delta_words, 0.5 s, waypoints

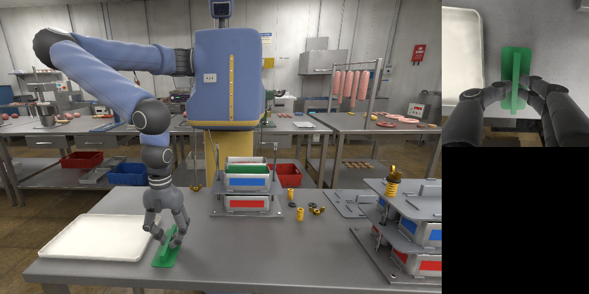R -163 453 531, 2 100 1, 100 -2 -7, 7, tips 0 -16 176, 15 14 178, -15 14 178. Base. Camera 485, -1 31 95, 100 2 0

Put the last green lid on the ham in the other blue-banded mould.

R right 14 up 25 away 2 tipaway 0 close 7t500514494i500490496m500490496 B500500500
